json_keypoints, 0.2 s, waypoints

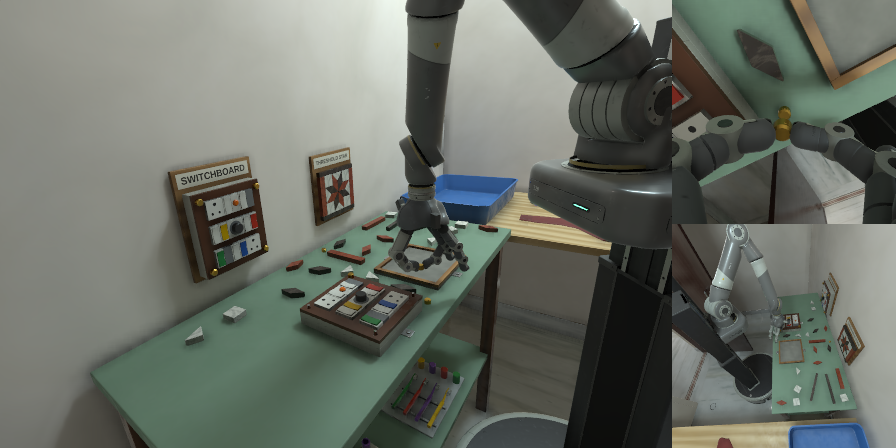R 354 -146 903, 0 0 -100, -95 -31 0, 10, tips 0 -19 157, 30 103 173, 0 14 159, -30 99 175. Base. Camera 532 602 1291, 2 -94 -33, -100 0 -8
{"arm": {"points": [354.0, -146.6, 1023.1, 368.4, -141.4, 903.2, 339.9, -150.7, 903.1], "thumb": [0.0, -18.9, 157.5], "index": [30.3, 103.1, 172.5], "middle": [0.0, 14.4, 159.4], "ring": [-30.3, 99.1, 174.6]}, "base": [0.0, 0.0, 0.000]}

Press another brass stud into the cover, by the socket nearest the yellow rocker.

{"arm": {"points": [404.8, -138.2, 1033.1, 412.5, -130.6, 913.2, 395.9, -141.8, 913.1], "thumb": [0.0, -13.4, 154.5], "index": [30.3, 98.6, 175.3], "middle": [0.0, 5.5, 155.5], "ring": [-30.3, 96.1, 175.2]}}
